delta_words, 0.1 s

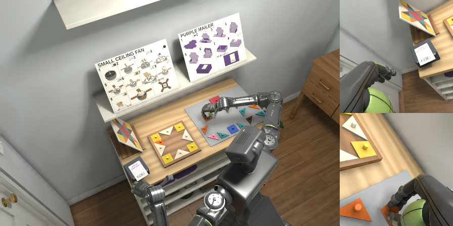R 175 1505 1129, 1 100 0, -83 1 56, 6, tips 15 37 124, 24 56 126, 6 59 125, -10 42 59, -21 41 53. L -178 1276 507, 1 100 0, 72 -1 -70, 96, tips 15 12 123, 21 -106 124, 4 -106 125, -13 -107 122, -28 -104 102. Base. Camera 2400, -4 79 62, 100 5 0

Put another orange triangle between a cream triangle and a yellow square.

R left 35 up 5 near 39 tipaway 0 close 6t501507498i499496499m500497499r501500501l500500500 L right 0 B500500500
